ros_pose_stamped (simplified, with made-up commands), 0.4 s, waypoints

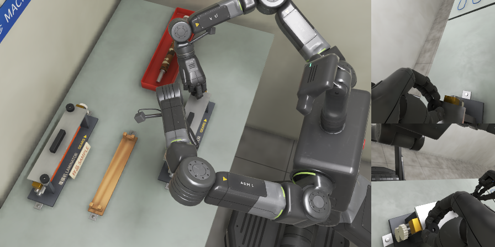R 482 -134 116, -2 0 -100, -67 75 1, 12, tips 20 34 123, 24 57 124, 7 66 126, -10 42 56, -22 42 51. L 450 135 116, 0 0 -100, 67 -74 0, 15, tips 19 -33 123, 23 -59 123, 6 -65 125, -10 -43 56, -22 -42 51. Base. Camera 219 784 1456, 16 -49 -85, -95 -33 1
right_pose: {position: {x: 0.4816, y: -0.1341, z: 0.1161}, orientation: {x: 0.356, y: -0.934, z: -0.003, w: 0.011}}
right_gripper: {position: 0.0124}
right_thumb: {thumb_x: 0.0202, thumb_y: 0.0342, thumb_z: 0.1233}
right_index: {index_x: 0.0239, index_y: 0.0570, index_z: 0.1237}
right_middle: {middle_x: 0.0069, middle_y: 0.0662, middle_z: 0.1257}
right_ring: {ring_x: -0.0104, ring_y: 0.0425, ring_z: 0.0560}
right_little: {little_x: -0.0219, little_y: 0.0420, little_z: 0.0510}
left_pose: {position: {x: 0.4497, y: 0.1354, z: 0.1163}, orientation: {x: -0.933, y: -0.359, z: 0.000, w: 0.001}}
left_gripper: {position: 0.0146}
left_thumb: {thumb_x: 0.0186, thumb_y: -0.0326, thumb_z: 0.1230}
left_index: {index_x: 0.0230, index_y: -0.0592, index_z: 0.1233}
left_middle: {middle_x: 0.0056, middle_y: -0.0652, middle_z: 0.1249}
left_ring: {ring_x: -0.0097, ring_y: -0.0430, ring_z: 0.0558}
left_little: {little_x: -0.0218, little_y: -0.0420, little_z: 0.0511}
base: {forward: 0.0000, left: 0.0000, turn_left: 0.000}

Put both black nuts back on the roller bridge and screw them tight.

right_pose: {position: {x: 0.4844, y: -0.1308, z: 0.1165}, orientation: {x: 0.357, y: -0.934, z: -0.003, w: 0.004}}
right_gripper: {position: 0.0161}
right_thumb: {thumb_x: 0.0202, thumb_y: 0.0318, thumb_z: 0.1235}
right_index: {index_x: 0.0233, index_y: 0.0591, index_z: 0.1241}
right_middle: {middle_x: 0.0069, middle_y: 0.0673, middle_z: 0.1257}
right_ring: {ring_x: -0.0105, ring_y: 0.0421, ring_z: 0.0562}
right_little: {little_x: -0.0212, little_y: 0.0412, little_z: 0.0512}
left_pose: {position: {x: 0.4469, y: 0.1322, z: 0.1172}, orientation: {x: -0.934, y: -0.358, z: 0.001, w: -0.001}}
left_gripper: {position: 0.0206}
left_thumb: {thumb_x: 0.0211, thumb_y: -0.0290, thumb_z: 0.1233}
left_index: {index_x: 0.0234, index_y: -0.0640, index_z: 0.1242}
left_middle: {middle_x: 0.0056, middle_y: -0.0669, middle_z: 0.1247}
left_ring: {ring_x: -0.0102, ring_y: -0.0426, ring_z: 0.0559}
left_little: {little_x: -0.0212, little_y: -0.0412, little_z: 0.0517}
base: {forward: 0.0005, left: 0.0006, turn_left: 0.000}
